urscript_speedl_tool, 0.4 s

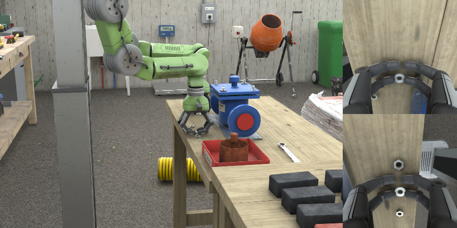R 85 515 1603, 0 100 0, -99 0 -13, 7, tips 18 -13 129, 18 9 128, -18 17 131, -18 -16 131. L 110 515 1892, 0 100 0, 99 0 14, 4, tips 18 13 128, 18 -7 127, -18 -17 131, -18 16 131. Base. Camera 1315, 0 26 96, 100 1 0

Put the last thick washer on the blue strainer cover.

speedl(in_tool([0.000, 0.000, -0.127, 0.00, 0.00, 0.00]), a=5) # right
rq_move(234) # right
set_thumb([0.000, -0.002, 0.006]) # right
set_index([0.000, 0.015, 0.009]) # right
set_middle([0.000, 0.013, 0.010]) # right
set_ring([0.000, -0.015, 0.010]) # right
speedl(in_tool([0.000, 0.000, -0.079, 0.00, 0.00, 0.00]), a=5) # left
rq_move(231) # left
set_thumb([0.000, 0.004, 0.008]) # left
set_index([0.000, -0.020, 0.010]) # left
set_middle([0.000, -0.016, 0.011]) # left
set_ring([0.000, 0.017, 0.012]) # left
set_base([0.000, 0.000, 0.000])
